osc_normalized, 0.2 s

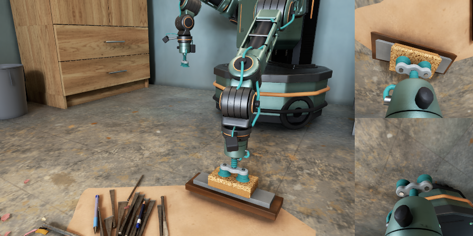R 457 37 277, 0 0 -100, 0 -100 0, 40. L 494 698 76, 0 0 -100, 71 -70 0, 0. Camera 749 1234 411, -20 -93 -30, -98 21 -1

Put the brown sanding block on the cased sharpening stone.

[0.000, 0.000, 0.000, 0.000, 0.000, 0.000, -1.00, 0.000, 0.000, -0.002, 0.000, 0.000, 0.000, -1.00]
